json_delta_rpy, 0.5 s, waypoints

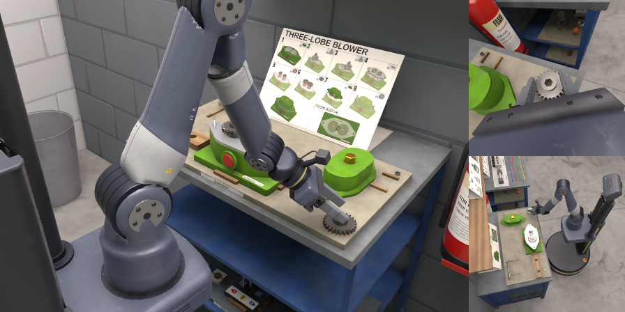R 456 -189 65, 51 -59 -63, -76 -66 1, 48. Base. Camera -256 -579 685, 59 61 -53, 72 -70 0

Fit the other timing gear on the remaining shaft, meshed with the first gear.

{"arm": {"position": {"x": 1.8, "y": 0.0, "z": -18.5}, "rotation": {"roll": -0.7, "pitch": -0.6, "yaw": 0.0}}}
